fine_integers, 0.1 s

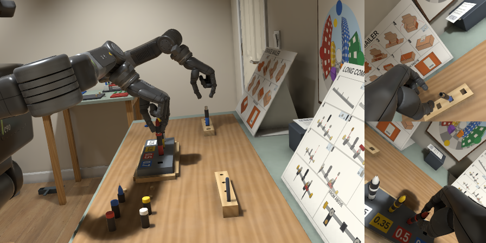R 493 -28 122, 0 1 -100, 100 3 0, 3, tips 15 34 124, 16 59 125, 7 45 63, -10 43 56, -22 41 51. L 644 294 140, 0 0 -100, -100 0 0, 13, tips 15 -27 124, 15 -67 125, 7 -43 74, -10 -40 66, -21 -39 59. Base. Camera 581 -996 371, -2 97 -24, 100 0 -10
49321,-2843,12211,-21812,-22511,-48,288,1489,3412,12430,1563,5910,12547,667,4490,6293,-1018,4320,5601,-2168,4137,5094,64384,29350,14046,-22166,22230,8,1332,1523,-2692,12411,1509,-6709,12537,664,-4340,7371,-950,-3975,6613,-2092,-3942,5922,0,0,0

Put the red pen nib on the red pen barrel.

49231,-2676,12099,-27040,-16026,98,45,1648,4474,12117,1690,4861,12220,660,4488,6278,-1069,4256,5633,-2092,4139,5171,64413,29418,14016,-22169,22233,2,1323,1498,-2733,12415,1475,-6617,12528,657,-4353,7362,-958,-3987,6537,-2118,-3985,5895,-3,11,1
